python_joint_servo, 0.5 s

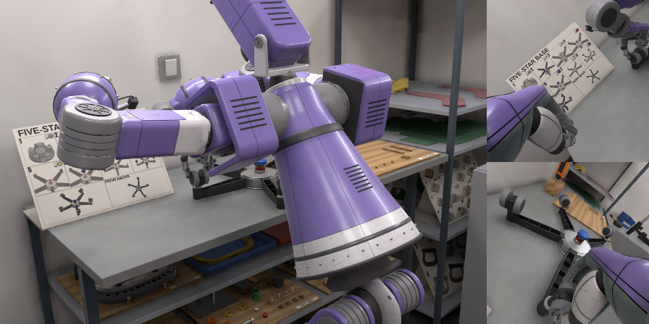R joints 128 -2 -113 71 97 -105 164, 518 -14 88, 1 3 -100, -11 -99 -3, 43, tips 15 17 124, 23 75 125, 7 75 125, -10 43 56. L joints 91 107 -48 134 94 -60 19, 379 338 222, 0 0 -100, -97 24 0, 0, tips 14 -41 123, 22 -50 125, 4 -50 125, -13 -51 122. Torso joints 392. Base. Camera -798 804 582, 76 -58 -29, -61 -79 -4
right.servo_j([2.237, -0.027, -1.981, 1.235, 1.696, -1.835, 2.864])
right.gripper.move(0.043)
right.move_thumb(0.015, 0.017, 0.124)
right.move_index(0.023, 0.075, 0.125)
right.move_middle(0.007, 0.075, 0.125)
right.move_ring(-0.010, 0.043, 0.056)
left.servo_j([1.581, 1.865, -0.835, 2.330, 1.647, -1.041, 0.335])
left.gripper.move(0.000)
left.move_thumb(0.014, -0.041, 0.123)
left.move_index(0.022, -0.050, 0.125)
left.move_middle(0.004, -0.050, 0.125)
left.move_ring(-0.013, -0.051, 0.122)
torso.move(0.392)
base.move(0.000, 0.000, 0.000)

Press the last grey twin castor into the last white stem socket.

right.servo_j([2.245, -0.024, -1.974, 1.239, 1.700, -1.844, 2.863])
right.gripper.move(0.029)
right.move_thumb(0.018, 0.058, 0.110)
right.move_index(0.022, 0.054, 0.120)
right.move_middle(0.005, 0.054, 0.118)
right.move_ring(-0.010, 0.042, 0.057)
left.servo_j([1.582, 1.867, -0.835, 2.331, 1.649, -1.040, 0.334])
left.move_thumb(0.015, -0.044, 0.123)
left.move_index(0.021, -0.048, 0.125)
left.move_middle(0.004, -0.049, 0.124)
